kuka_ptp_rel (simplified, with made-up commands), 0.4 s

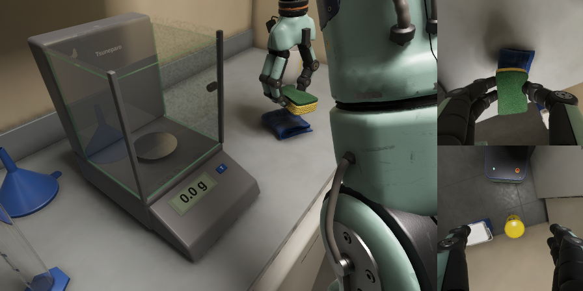R joints -32 44 4 79 -44 83 -69, 571 75 177, 0 0 -100, 0 100 0, 152, tips 0 -92 177, 15 90 178, -15 90 178. L joints 77 7 23 105 -28 63 114, 317 638 119, 6 -8 -99, 100 1 6, 44, tips 0 34 177, 15 -33 179, -15 -33 178. Torso joints 527. Camera -151 184 444, 40 68 -61, 86 -51 -2

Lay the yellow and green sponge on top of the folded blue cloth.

L: PTP_REL {A1 -0.75, A2 4.30, A3 0.12, A4 -5.43, A5 -1.33, A6 2.11, A7 -4.92}
L: GRIP(29.4)
